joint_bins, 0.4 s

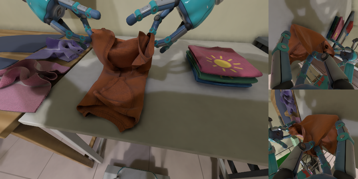R joints 63 41 -62 104 -88 50 29, 426 11 152, -2 74 -67, -81 -41 -42, 0, tips 0 -3 123, 75 0 122, 0 10 123, -75 0 122. L joints 53 71 -59 112 -68 46 13, 433 180 149, 8 -72 -69, 90 -24 36, 0, tips 0 4 124, 76 0 122, 0 -9 124, -82 0 119. Torso joints 410. Base. Head 9 46. Camera 157 12 243, 69 10 -72, 15 -99 0

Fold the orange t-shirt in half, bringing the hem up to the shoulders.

123 129 130 130 133 127 102 0 128 128 128 128 128 128 128 128 128 128 128 128 120 123 138 119 144 144 77 0 128 128 128 128 128 128 128 128 128 128 128 128 128 128 128 128 128 128
